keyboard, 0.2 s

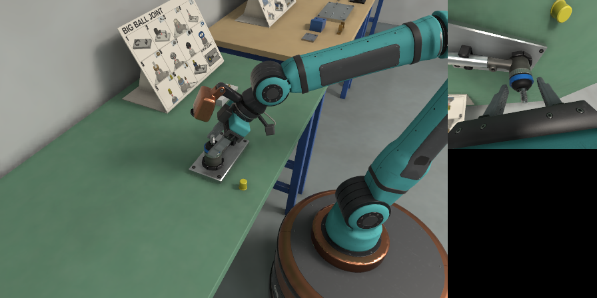R -25 601 719, -60 80 -3, 5 0 -100, 60. Camera 1506, 0 65 76, 100 -1 0

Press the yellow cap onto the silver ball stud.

> d3 r23 s3 q1 x7
